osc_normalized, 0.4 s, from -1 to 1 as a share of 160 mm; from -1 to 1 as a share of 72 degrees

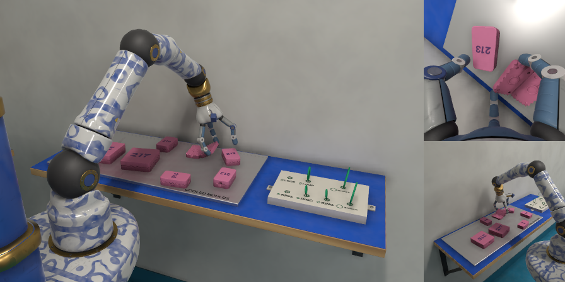R 600 -138 46, 3 -34 -94, -9 93 -34, 95, tips 0 -56 147, 49 27 146, -48 26 146. Base. Camera -530 -577 584, 85 35 -40, 38 -92 0

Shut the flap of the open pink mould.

[-0.014, 0.125, 0.113, 0.000, 0.000, 0.000, -0.13, 0.000, 0.000, 0.000, 0.000, 0.000, 0.000, 0.000, 0.000, 0.000, 0.000, 0.000, 0.000]
